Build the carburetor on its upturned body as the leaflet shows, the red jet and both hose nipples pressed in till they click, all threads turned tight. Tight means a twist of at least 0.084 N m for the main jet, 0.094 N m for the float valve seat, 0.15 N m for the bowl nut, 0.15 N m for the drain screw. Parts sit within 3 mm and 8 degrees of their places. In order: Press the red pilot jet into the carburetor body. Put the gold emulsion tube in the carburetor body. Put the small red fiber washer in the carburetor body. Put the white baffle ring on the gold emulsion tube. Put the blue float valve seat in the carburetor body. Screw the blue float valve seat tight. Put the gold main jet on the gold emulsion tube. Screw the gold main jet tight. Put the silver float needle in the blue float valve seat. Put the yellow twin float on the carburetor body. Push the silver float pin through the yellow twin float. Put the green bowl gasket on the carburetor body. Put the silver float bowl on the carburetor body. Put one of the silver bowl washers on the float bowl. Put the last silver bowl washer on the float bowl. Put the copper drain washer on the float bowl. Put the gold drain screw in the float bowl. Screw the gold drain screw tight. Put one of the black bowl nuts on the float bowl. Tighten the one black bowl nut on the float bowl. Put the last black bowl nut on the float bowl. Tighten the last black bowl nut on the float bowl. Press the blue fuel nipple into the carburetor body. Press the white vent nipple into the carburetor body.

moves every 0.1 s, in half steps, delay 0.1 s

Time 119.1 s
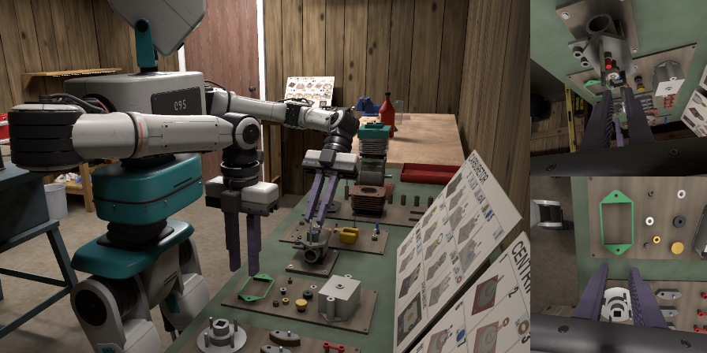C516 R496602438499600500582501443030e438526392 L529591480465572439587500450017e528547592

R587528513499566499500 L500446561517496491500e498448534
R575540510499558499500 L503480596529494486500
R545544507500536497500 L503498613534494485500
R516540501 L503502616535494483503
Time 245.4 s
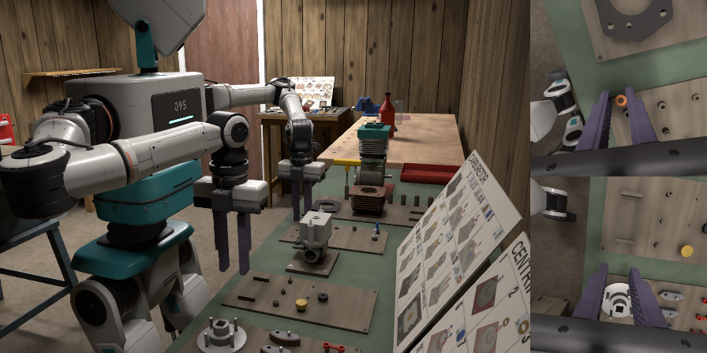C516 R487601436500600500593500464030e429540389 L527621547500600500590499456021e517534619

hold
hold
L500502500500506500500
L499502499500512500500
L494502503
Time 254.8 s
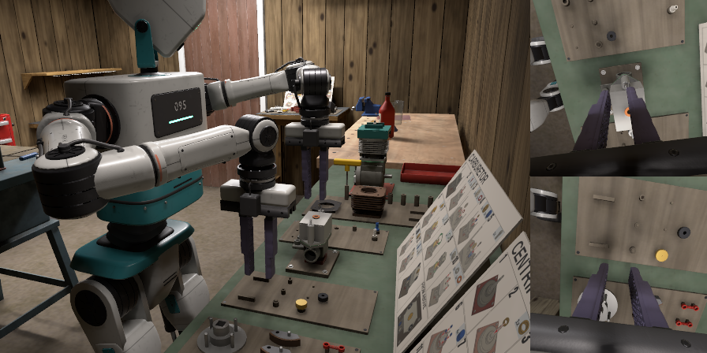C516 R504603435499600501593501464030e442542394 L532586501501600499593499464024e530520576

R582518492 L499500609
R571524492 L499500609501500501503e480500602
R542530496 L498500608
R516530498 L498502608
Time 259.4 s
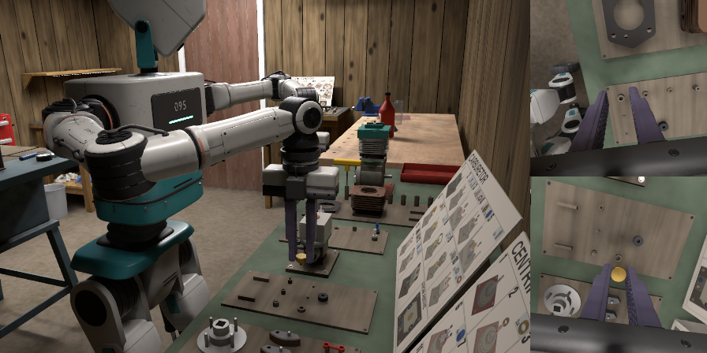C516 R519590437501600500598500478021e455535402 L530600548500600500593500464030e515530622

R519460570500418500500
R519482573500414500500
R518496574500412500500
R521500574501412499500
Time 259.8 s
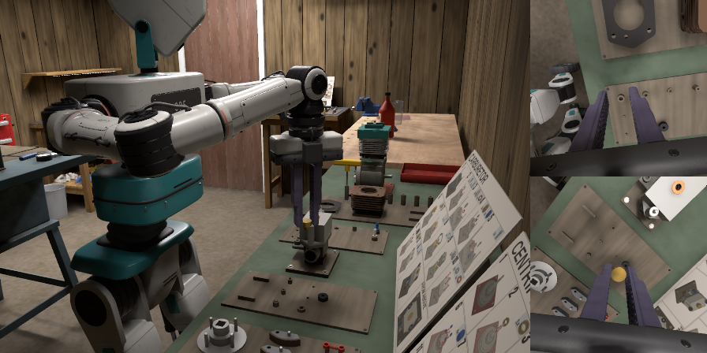C516 R523583452500600500592500539021e465532411 L530600548500600500593500464030e515530622

R521500574501412499500
R519500573500412500500
R519500573500412500500
R519500573500412500500
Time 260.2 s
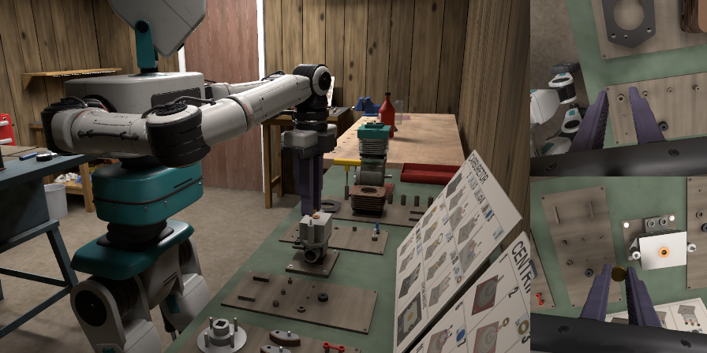C516 R527583469500600500547500588021e473531422 L530600548500600500593500464030e515530622

R519506570501416499500
R517512563501424499500
R510526539501452499500
R505534515
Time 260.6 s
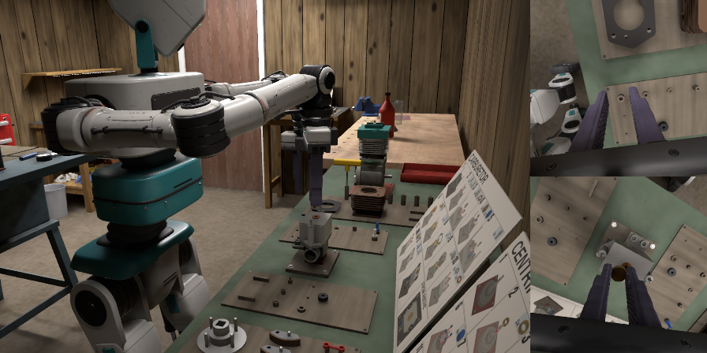C516 R531584483500600500490500600021e478532432 L530600548500600500593500464030e515530622

R501524501500496500500
hold
hold
hold
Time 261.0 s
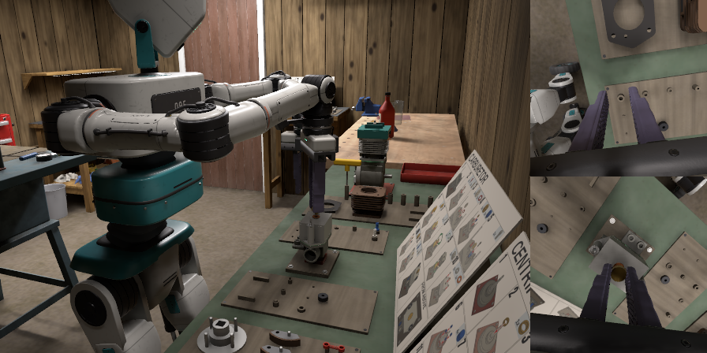C516 R531589484500600500487500599021e478533432 L530600548500600500593500464030e515530622

R499506499
R499510499
R499512499
R500510500
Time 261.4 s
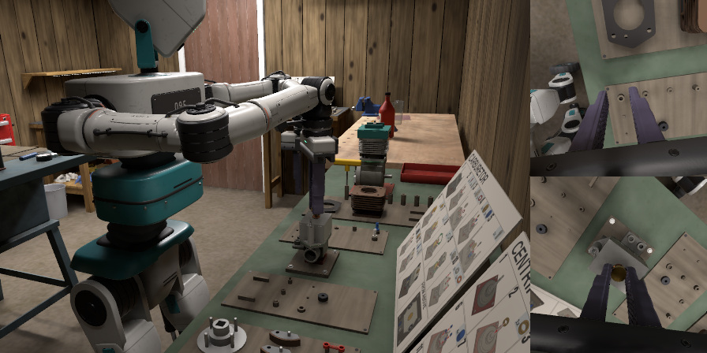C516 R531590484500600500487500599021e478534431 L530600548500600500593500464030e515530622

hold
hold
R500502500500546500500
R500502500500592500500
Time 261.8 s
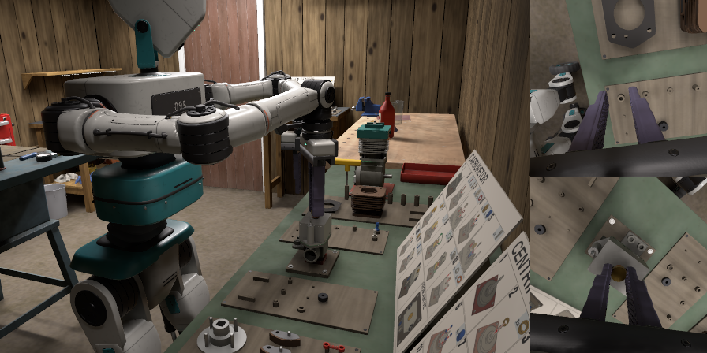C516 R531591484500600500491500600021e478535431 L530600548500600500593500464030e515530622

R500502500500608500500
R500502500500608500500
R500502500500608500500
R500502500500610500500
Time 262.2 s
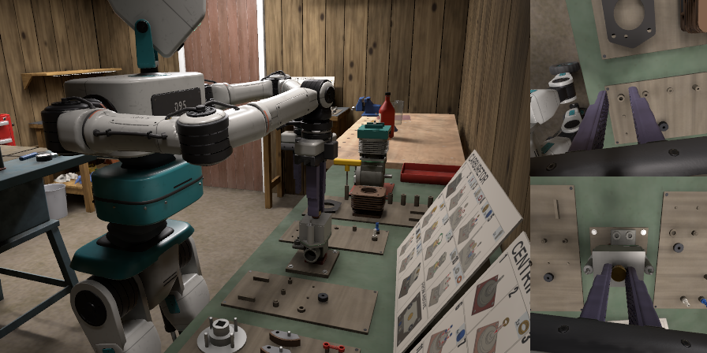C516 R531591484500600500566500576021e478535431 L530600548500600500593500464030e515530622

R500502500500610500500
R500502500500608500500
R500502500500608500500
R500502500500610500500
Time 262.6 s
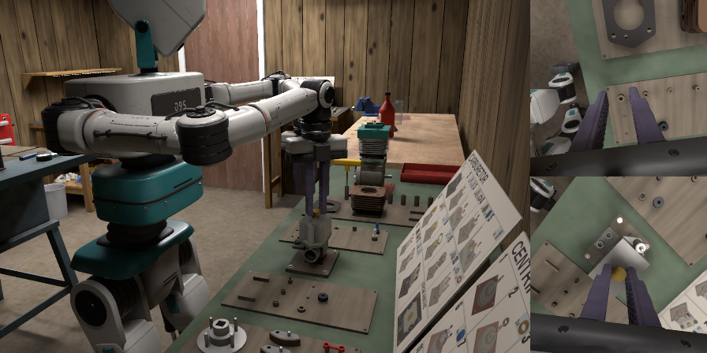C516 R531591484500600500600500504021e478535431 L530600548500600500593500464030e515530622

R500502500500610500500
R500502500500608500500
R500502500500608500500
R500502500500610500500
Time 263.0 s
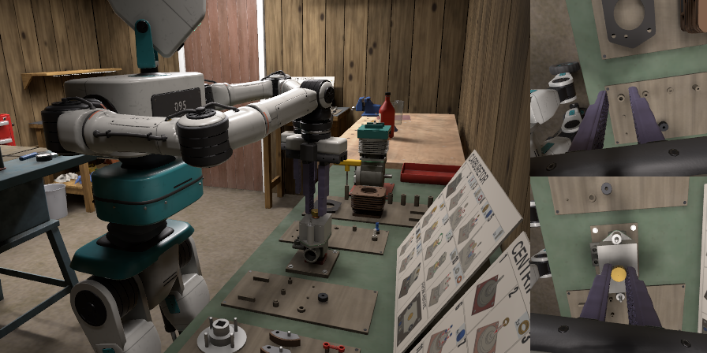C516 R531591484500600500571500429021e478536431 L530600548500600500593500464030e515530622

R500502500500610500500
R500502500500608500500
R500502500500608500500
R500502500500610500500
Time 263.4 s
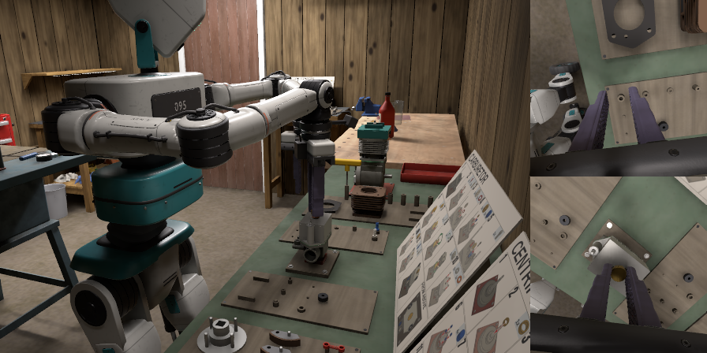C516 R531591484500600500496500400021e478536431 L530600548500600500593500464030e515530622

R501502499500610500500
R501502499500608500500
R501502499500608500500
R500502500500610500500e502514504
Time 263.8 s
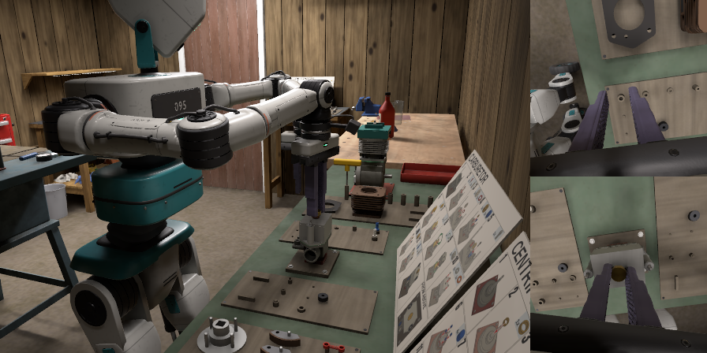C516 R531591484500600500424500435021e478537431 L530600548500600500593500464030e515530622

R500502500500610500500
R500502500500608500500
R500502500500608500500
R500502500500602500500
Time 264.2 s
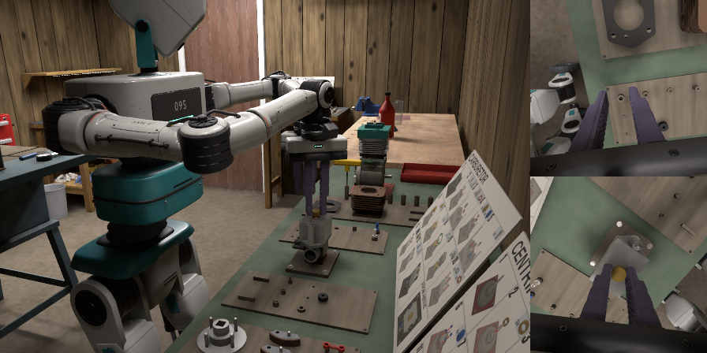C516 R531591484500600500401500511021e478539432 L530600548500600500593500464030e515530622

R500502500500564500500
hold
R500502500500504500500
hold
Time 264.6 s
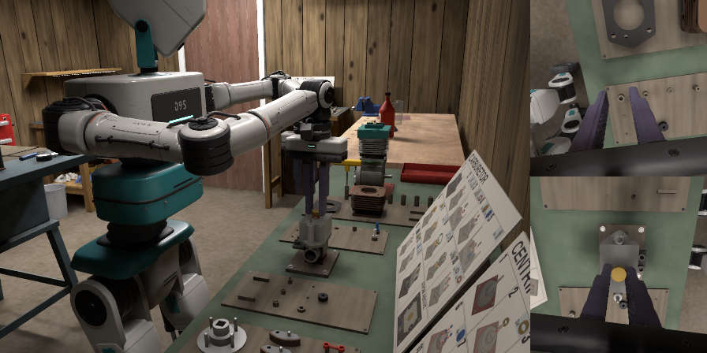C516 R531591484500600500412500548021e478539432 L530600548500600500593500464030e515530622

hold
R500502500500496500510
R500502500500488500509
R500502500500452500500
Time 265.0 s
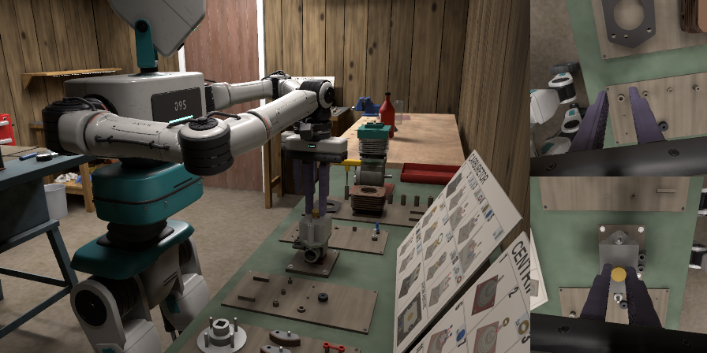C516 R531591484500600500412500547021e478539432 L530600548500600500593500464030e515530622

R500502500500412500500
R500502500500392500500
R501498499500388500500
R501498499500388500500
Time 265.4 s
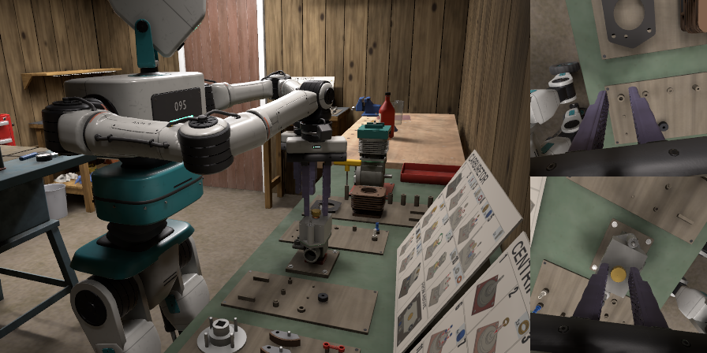C516 R531592484500600500401500485030e478538432 L530601548500600500593500464030e515530622

R500500500500390500500
R500500500500390500500
R500500500500390500500
R500500500500390500500
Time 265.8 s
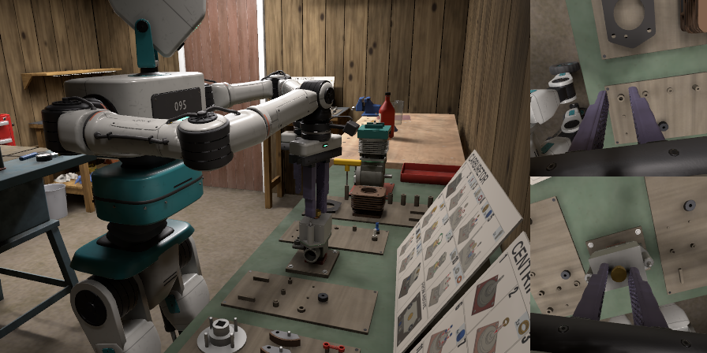C516 R531591484500600500445500416030e478537432 L530600548500600500593500464030e515530622

R500500500500390500500
R500500500500390500500
R500500500500390500500
R500500500501390501500
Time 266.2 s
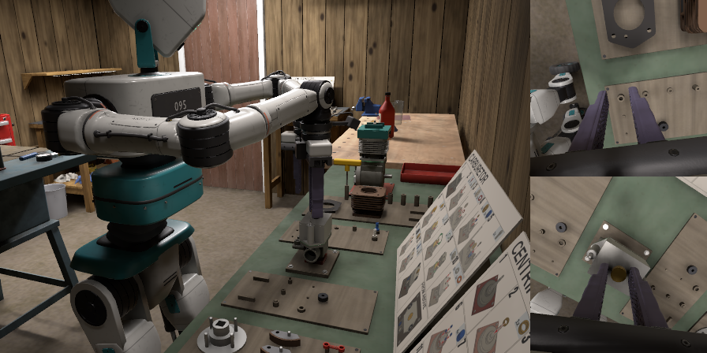C516 R531591484500600500525499403030e478535431 L530600548500600500593500464030e515530622

R500500500501390501500
R500500500500390500500
R500500500500390500500
R500500500500390500500
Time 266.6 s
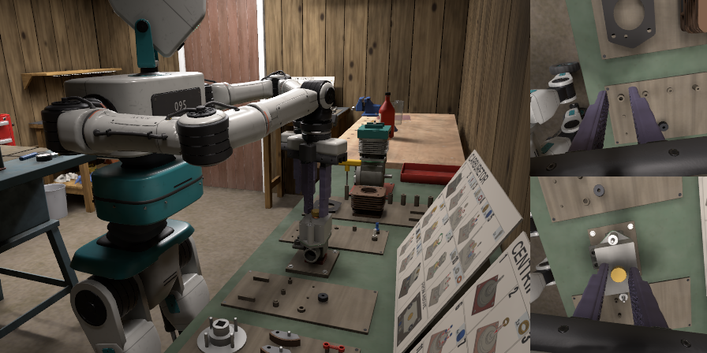C516 R531591484500600500588500453030e478535431 L530600548500600500593500464030e515530622

R500500500500390500500
R500500500500390500500
R500500500500390500500
R500500500500390500500
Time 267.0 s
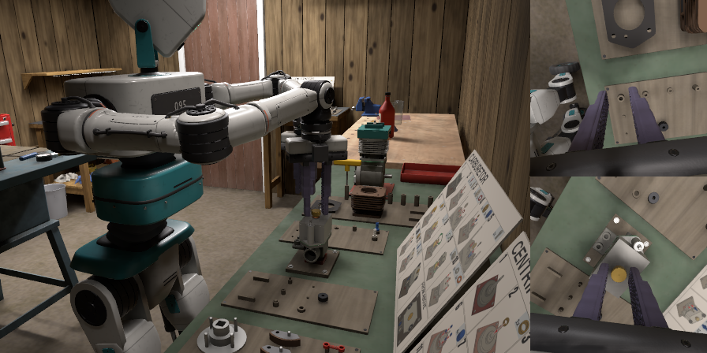C516 R531591484500600500594500534030e478534431 L530600548500600500593500464030e515530622

R500500500500390500500
R500500500500390500500
R500500500500390500500
R500500500500390500500
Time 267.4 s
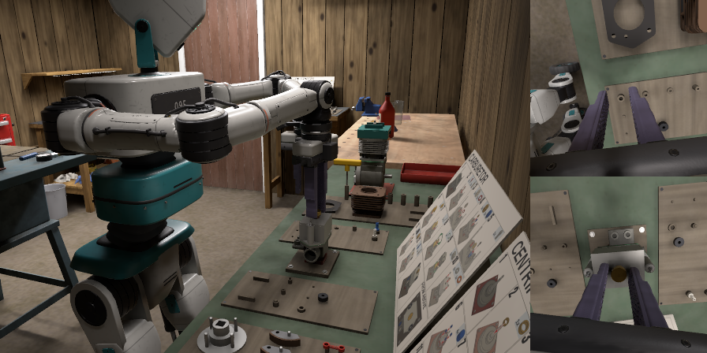C516 R531591484500600500539500592030e478533431 L530600548500600500593500464030e515530622

R500500500500390500500
R500500500500390500500
R500500500499398501484
R500500500499434501500
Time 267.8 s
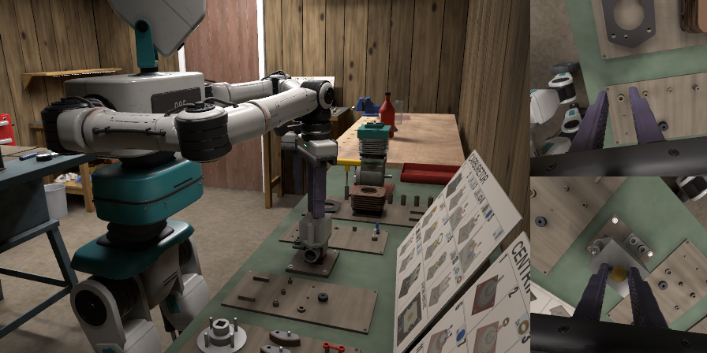C516 R531591484500600501459500591030e478533431 L530600548500600500593500464030e515530622

R500500500500474500500
hold
hold
hold
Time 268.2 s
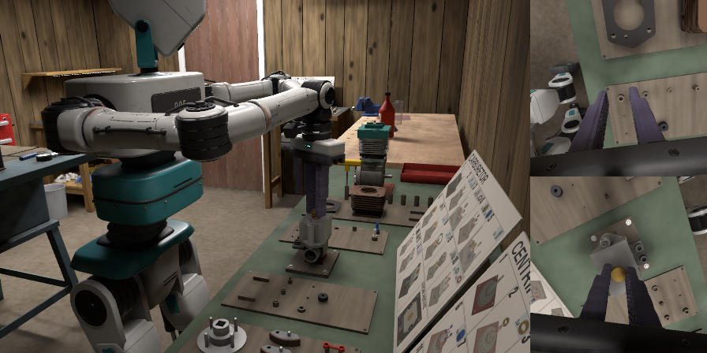C516 R531591484500600500441500581021e478533431 L530600548500600500593500464030e515530622

hold
R500500500500500500490
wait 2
R500500500500546500500e501508501
R500500500500594500500
R500500500500610500500
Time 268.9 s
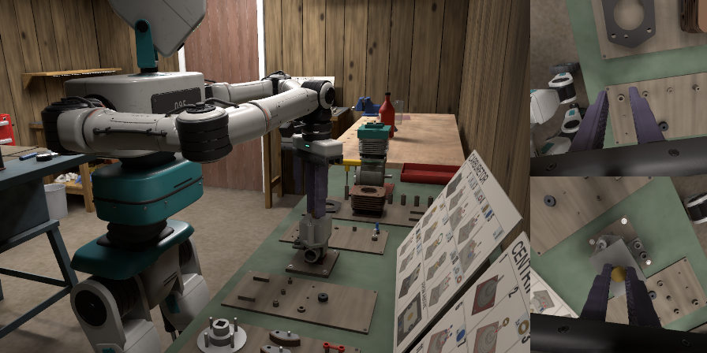C516 R531591484500600500472500596020e478534431 L530601548500600500593500464030e515530622

R500500500500610500500
R500500500500610500500
R500500500500610500500
R500500500500610500500
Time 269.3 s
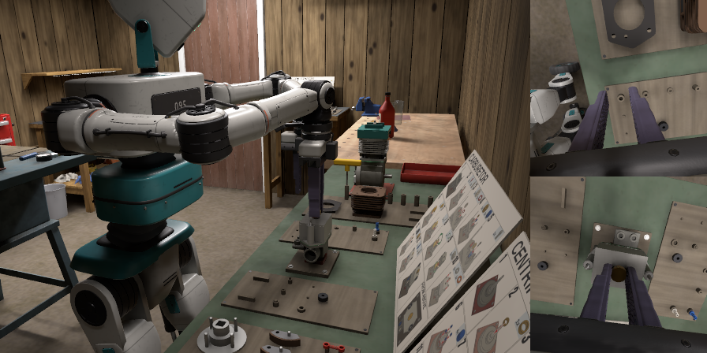C516 R531591484500600500552500586020e478534431 L530600548500600500593500464030e515530622

R500500500500612500500
R500500500500612500500
R500500500500610500500
R500500500500610500500
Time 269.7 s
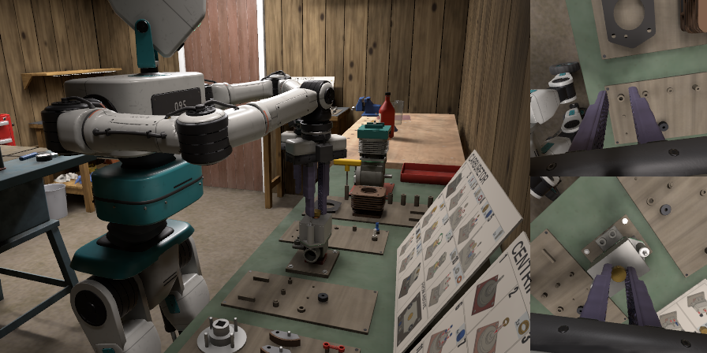C516 R531592484500600500598500519020e478534431 L530600548500600500593500464030e515530622

R500500500500610500500
R500500500500610500500e503510506
R500500500500610500500
R500500500500610500500
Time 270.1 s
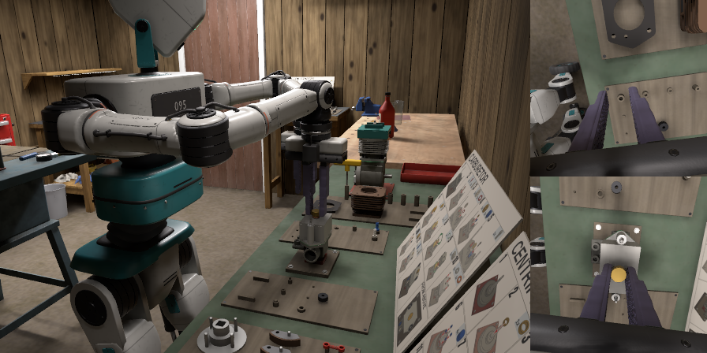C516 R531592484500600500580500440020e478536431 L530600548500600500593500464030e515530622

R500500500500612500500
R500500500500612500500
R500500500500610500500
R500500500500610500500
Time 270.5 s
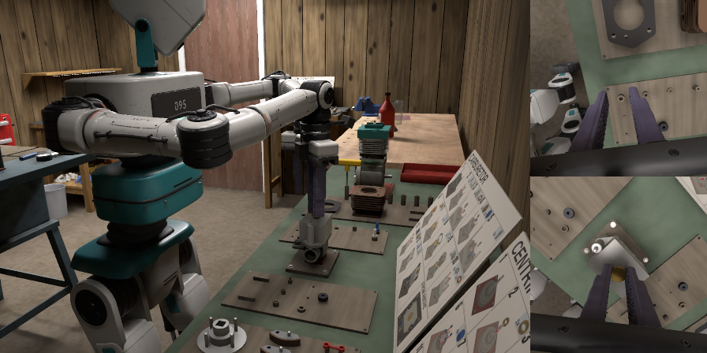C516 R531592484500600500509500400020e478536431 L530601548500600500593500464030e515530622

R500500500500610500500
R500500500500610500500
R500500500500612500500
R500500500500612500500
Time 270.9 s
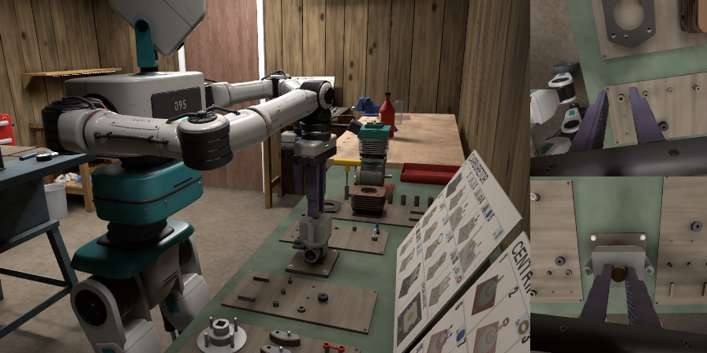C516 R531592484500600500432500426020e478537432 L530600548500600500593500464030e515530622

R500500500500610500500
R500500500500610500500
R500500500500610500500
R500500500500610500500
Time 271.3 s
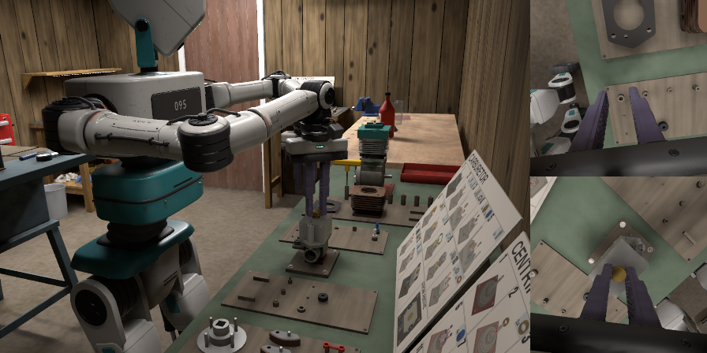C516 R531592484500600500400500500020e478538432 L530600548500600500593500464030e515530622

R500500500500604500500
R500500500500564500500
R500500500500522500500
hold
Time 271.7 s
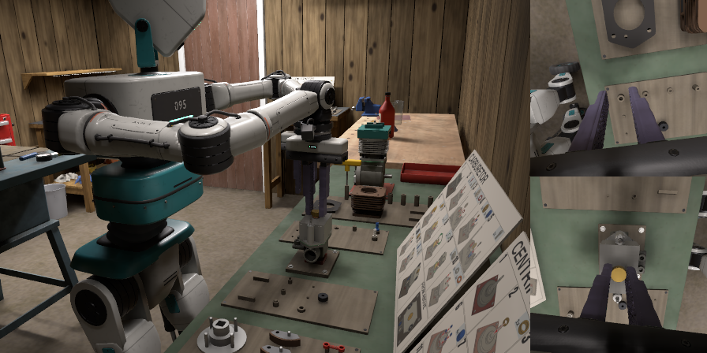C516 R531592484500600500412500548020e478539432 L530600548500600500593500464030e515530622

hold
R500500500500500500510
R500500500500490500500
R500500500500452500500
R500500500500412500500
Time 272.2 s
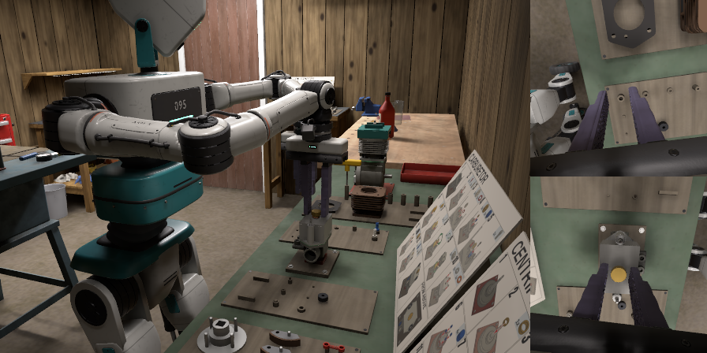C516 R531592484500600500406500534030e478538432 L530600548500600500593500464030e515530622

R500500500501394499500
R500500500501390499500
R500500497500390500500
R499500499500390500500
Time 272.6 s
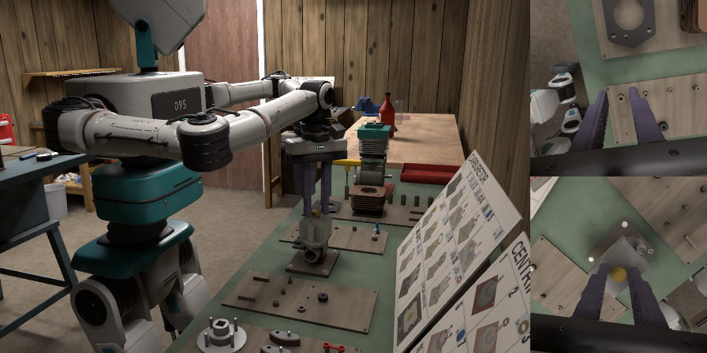C516 R531592484500600500411500455030e478537431 L530600548500600500593500464030e515530622

R500500500500390500500
R500500500500390500500
R501500501500390500500
R500500500500390500500e499502499
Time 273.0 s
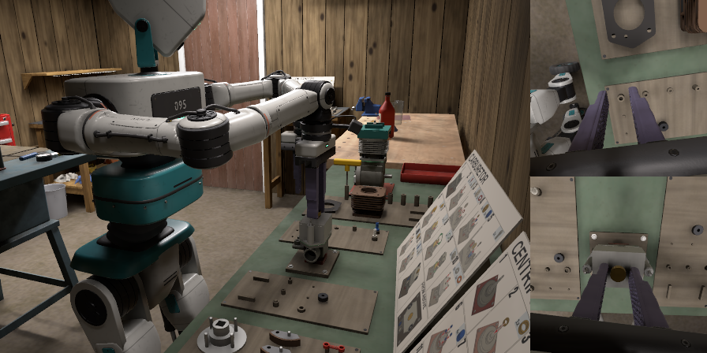C516 R531592484500600500473500404030e478536431 L530600548500600500593500464030e515530622

R500500500500390500500
R500500500500392500500
R500498500501392499500
R500500500501390499500
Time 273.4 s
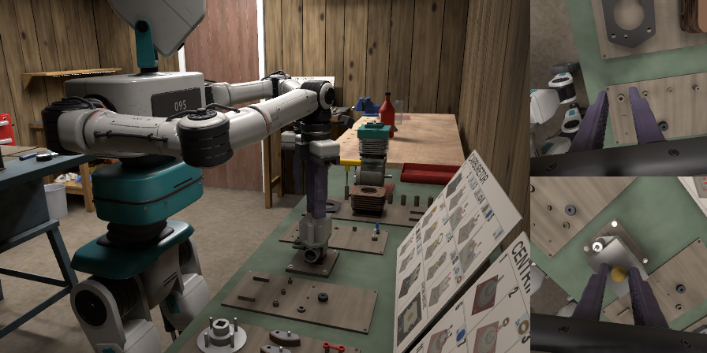C516 R531592484500600500553500415030e478536431 L530600548500600500593500464030e515530622

R500500500500390500500
R500500500499390501500
R500500500500390500500
R500500500500390500500
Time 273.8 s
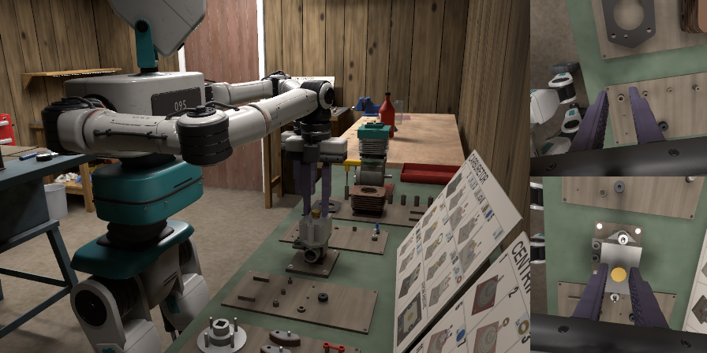C516 R531592484500600500598500482030e478535431 L530600548500600500593500464030e515530622

R500500500500390500500
R501500501500390500500
R500500500500390500500
R500500500500390500500
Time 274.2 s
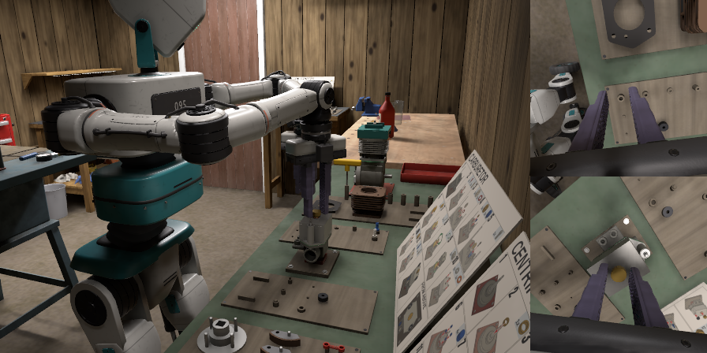C516 R531592484500600500580500560030e478534431 L530601548500600500593500464030e515530622

R500500500500390500500
R500500500500390500500
R500500500500390500500
R500500500499390501500
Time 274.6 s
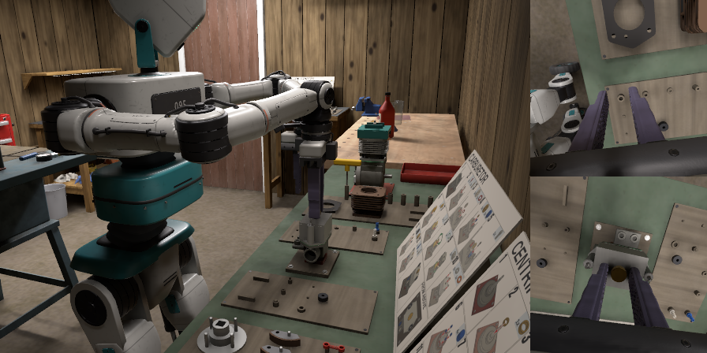C516 R531592484500600501509499600030e478534431 L530600548500600500593500464030e515530622

R500500500499392501500
R500500500500398500483
R499500499500434500500
R499500499500476500500
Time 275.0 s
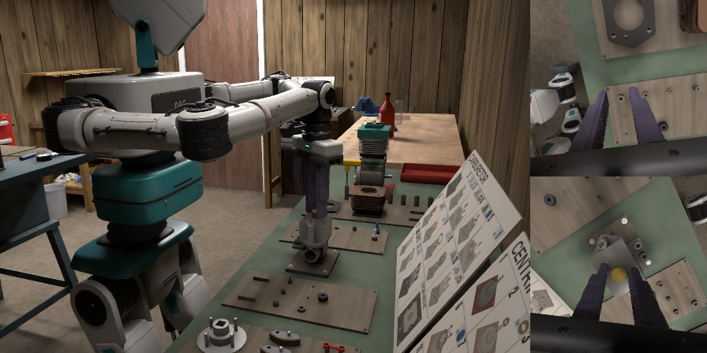C516 R531592484500600500444500583030e478533431 L530600548500600500593500464030e515530622

hold
R500500500500500500500
hold
hold
R500500500500500500490
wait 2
R500500500500546500500
R500500500500592500500
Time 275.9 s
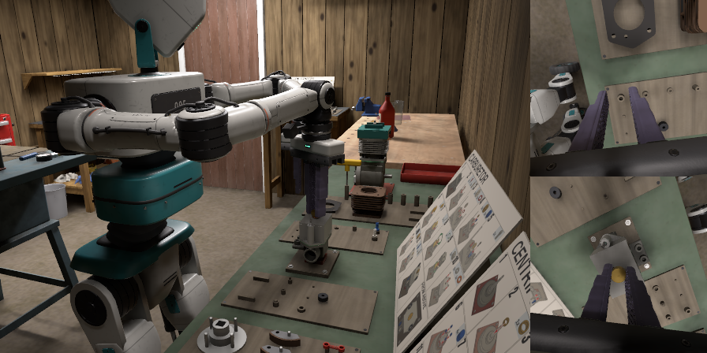C516 R531592484500600500446500584019e478533431 L530600548500600500593500464030e515530622

R500500500500608500500e501510499
R500500500500610500500
R501500499500610500500
R501500499500610500500
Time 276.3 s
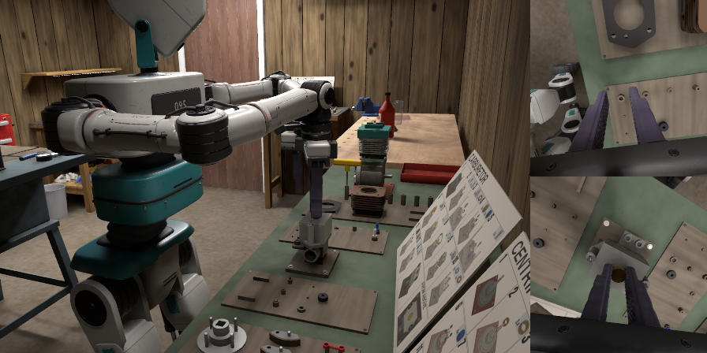C516 R531592484500600500524500597019e478534431 L530601548500600500593500464030e515530622

R501500499499612499500
R501500499499612499500
R501500499500610500500
R501500499500610500500
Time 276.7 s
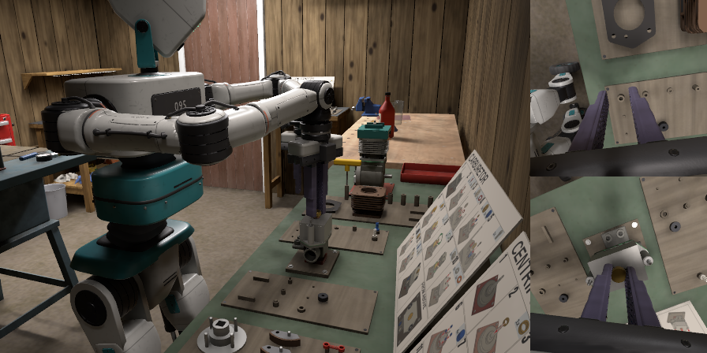C516 R531592484500600500588500547019e478535431 L530600548500600500593500464030e515530622

R499500499500610500500
R499500499500610500500
R499500499500610500500
R499500499500610500500
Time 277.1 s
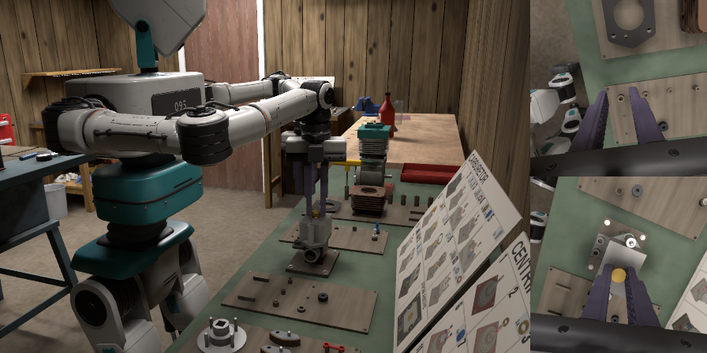C516 R531592484500600500594500467019e478535431 L530601548500600500593500464030e515530622

R499500499500610500500
R499500499500610500500
R499500499500610500500
R499500499500610500500e500510500
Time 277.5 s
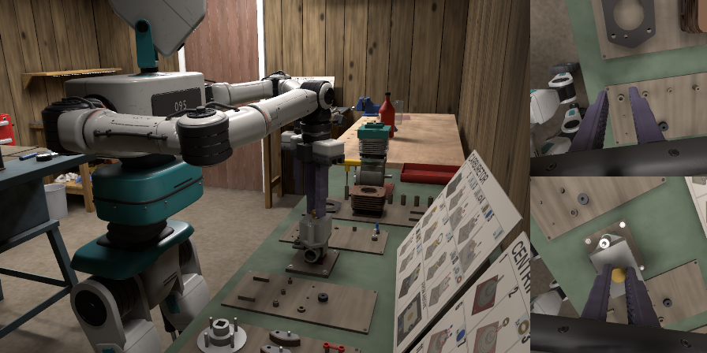C516 R531592484501600500539500408019e478535431 L530601548500600500593500464030e515530622

R499500499500610500500 Le500496500
R497500500501610501500e500508500
R497500500501610501500
R500502500500610500500
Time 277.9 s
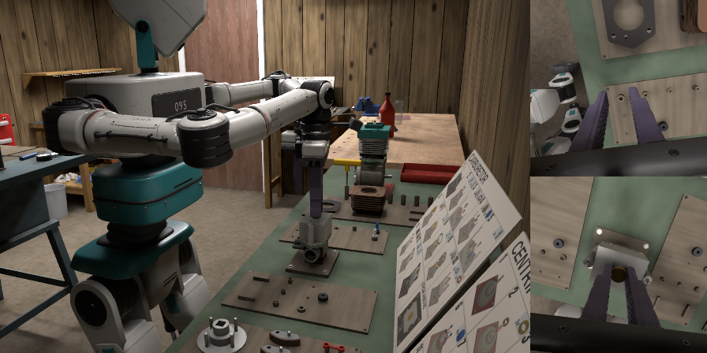C516 R531592484501600501459501409019e478537431 L530601548500600500593500464030e515530622

R500500500499610501500
R499500501500610500500
R499500501500610500500
R500500500500610500500
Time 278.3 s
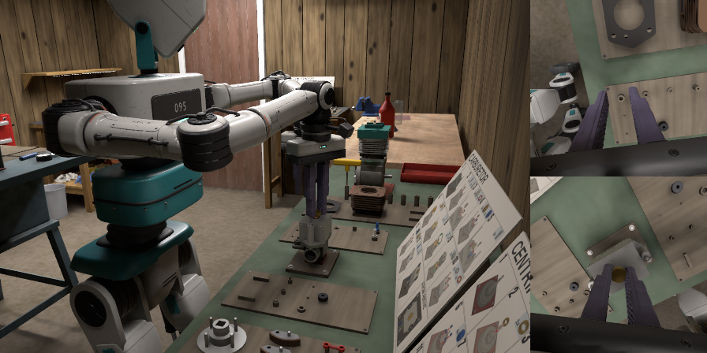C516 R531592484501600500405501469019e478538431 L530600548500600500593500464030e515530622

R500500500500612500500
R500500500500604500500
R500500500500564500500
R500500500500522500500
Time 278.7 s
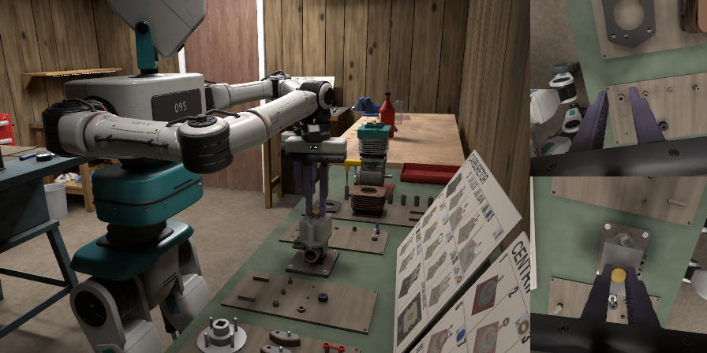C516 R531592484500600500410500544019e478539432 L530600548500600500593500464030e515530622

hold
hold
R500500500500498500511
R500500500500492500500
R500500500500456500500
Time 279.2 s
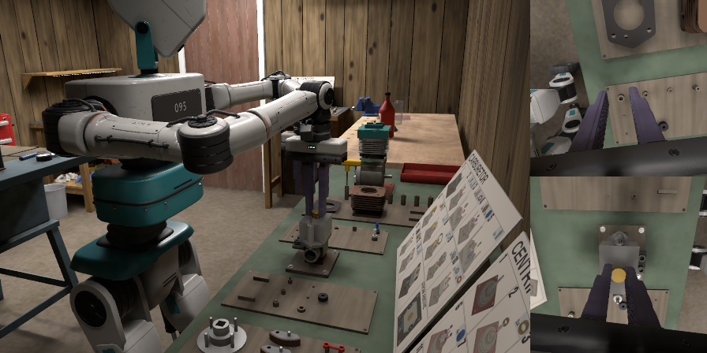C516 R531592484500600500411500546019e478539432 L530600548500600500593500464030e515530622

R500500500500418500500
R500500500500402500500
R500500500500400500500
R500500500500400500500
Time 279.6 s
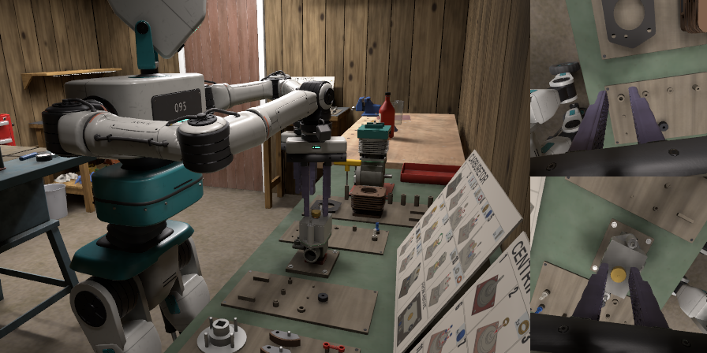C516 R531592484500600500401500489030e478537431 L530600548500600500593500464030e515530622

R500500500500400500500
R500500500500400500500
R500500500500400500500
R500500500500400500500
